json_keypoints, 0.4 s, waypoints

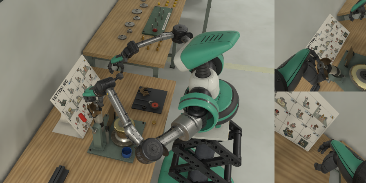R 596 -200 151, 0 0 -100, 100 0 0, 41, tips 15 19 124, 24 75 125, 7 75 125, -10 40 66, -22 39 60. L 547 244 307, 0 0 -100, -89 46 0, 13, tips 17 -27 107, 17 -65 108, 6 -45 63, -10 -42 56, -22 -42 51. Base. Camera 88 1183 1321, 19 -71 -67, -96 -27 1
{"right": {"points": [596.0, -199.7, 271.4, 565.9, -199.6, 151.3, 626.6, -199.5, 151.4], "thumb": [15.1, 19.1, 124.3], "index": [24.1, 74.8, 125.3], "middle": [6.6, 74.8, 125.3], "ring": [-9.9, 40.0, 66.1], "little": [-21.5, 39.2, 59.6]}, "left": {"points": [547.2, 243.2, 426.7, 532.8, 251.1, 306.7, 562.1, 236.0, 306.7], "thumb": [17.1, -26.8, 107.0], "index": [17.4, -64.9, 108.3], "middle": [6.1, -44.8, 62.9], "ring": [-10.0, -42.3, 56.1], "little": [-21.9, -41.8, 50.7]}, "base": [0.0, 0.0, 0.000]}

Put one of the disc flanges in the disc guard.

{"right": {"points": [595.8, -199.6, 271.4, 565.7, -199.5, 151.3, 626.3, -199.4, 151.4], "thumb": [14.5, 18.6, 124.5], "index": [24.0, 75.6, 125.3], "middle": [6.6, 75.4, 125.2], "ring": [-9.9, 40.1, 65.9], "little": [-21.1, 39.2, 59.3]}, "left": {"points": [548.1, 244.3, 418.6, 539.3, 248.4, 298.6, 556.9, 239.0, 298.6], "thumb": [16.9, -30.2, 104.9], "index": [18.4, -58.9, 105.4], "middle": [6.1, -44.9, 62.9], "ring": [-10.5, -41.8, 56.7], "little": [-21.6, -41.8, 50.5]}}
